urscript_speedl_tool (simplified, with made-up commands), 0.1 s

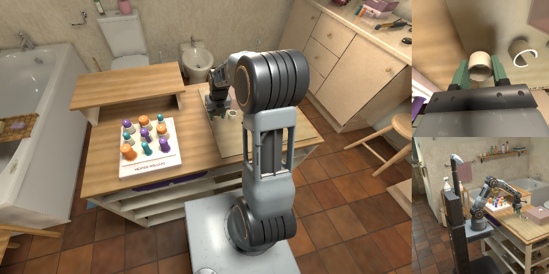R 47 565 515, -1 100 0, 97 1 23, 42. Base. Camera 620, 0 82 57, 100 0 0

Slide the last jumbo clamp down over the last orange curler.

speedl(in_tool([-0.058, -0.180, -0.129, 0.00, 0.00, 0.00]), a=5)
rq_move(167)
set_base([0.000, 0.000, 0.00])
